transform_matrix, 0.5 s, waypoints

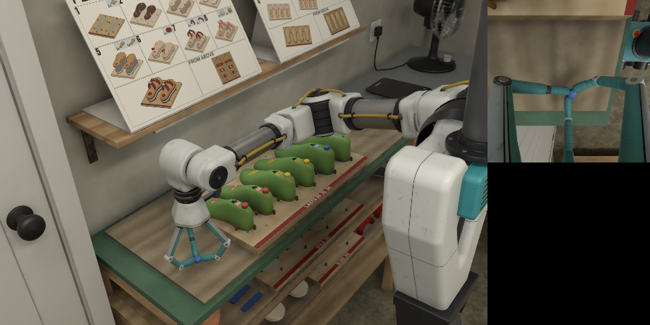R 500 112 9, 0 0 -100, -87 49 0, 9, tips 0 -5 166, 13 7 167, -12 6 167. Base. Camera -148 606 785, 59 -61 -53, -74 -67 -5
matrix: -0.490 -0.872 0.000 0.500 -0.872 0.490 -0.003 0.112 0.002 -0.001 -1.000 0.009; gripper: 0.009; thumb: 0.000 -0.005 0.166; index: 0.013 0.007 0.167; middle: -0.012 0.006 0.167
base: 0.000 0.000 0.000

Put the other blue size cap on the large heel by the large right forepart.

matrix: -0.490 -0.871 0.000 0.456 -0.871 0.490 -0.003 -0.052 0.002 -0.001 -1.000 0.087; gripper: 0.000; thumb: 0.000 -0.004 0.166; index: 0.008 0.006 0.165; middle: -0.006 0.005 0.164
